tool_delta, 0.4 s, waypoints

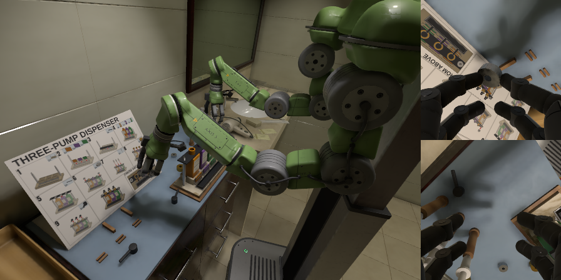R 52 467 964, 0 100 0, 39 0 -92, 60, tips 18 -38 146, 18 38 146, -18 38 146, -18 -38 147. L -177 467 543, -40 91 3, 28 16 -95, 17, tips 18 16 146, 18 -17 146, -18 -14 145, -18 12 145. Base. Camera 650, 4 52 85, 100 -8 0

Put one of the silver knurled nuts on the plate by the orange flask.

R500500500500500500501t500500500i500500500m500500500r500499500 L562446437510503521485t500496499i500507498m500503499r500498499 B500500500
